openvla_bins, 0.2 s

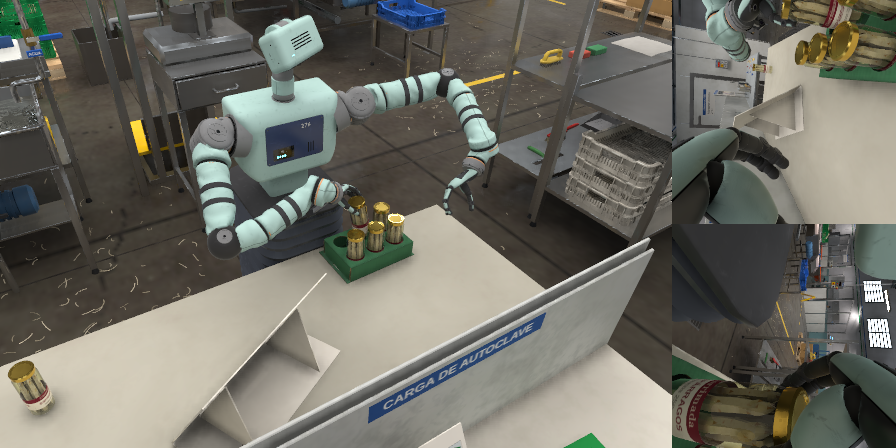R 66 -55 1552, 68 57 47, 11 -71 70, 48, tips 12 10 104, 18 70 106, 4 69 106. L 358 -42 1458, 13 99 5, 93 -14 34, 65, tips 13 -1 105, 18 -78 105, 3 -78 105. Base. Camera 1088, 0 -79 -61

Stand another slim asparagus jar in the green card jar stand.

128 130 130 128 128 128 104 128 128 128 128 128 128 128 128 128 128 128 128 128 128 128 205 128 128 128 128 128 128 128 128 128 128 128 128
